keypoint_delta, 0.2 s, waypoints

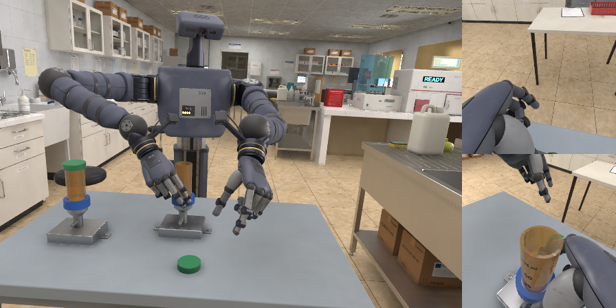R -112 310 777, 48 86 18, 34 1 -94, 60, tips 15 9 125, 24 84 125, 6 85 126, -10 41 64, -21 38 58. L 7 275 579, -47 85 -26, -48 0 88, 47, tips 15 -4 124, 15 -89 125, 6 -43 74, -10 -40 66, -21 -39 60. Base. Camera 408, 1 24 97, 100 -5 0

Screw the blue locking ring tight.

R505498488479501508501500528t500500500i500500500m500500500r500500501l500501501 L500500500502499496498500504t500500500i500500500m500500500r500500500l500500500 B500500500
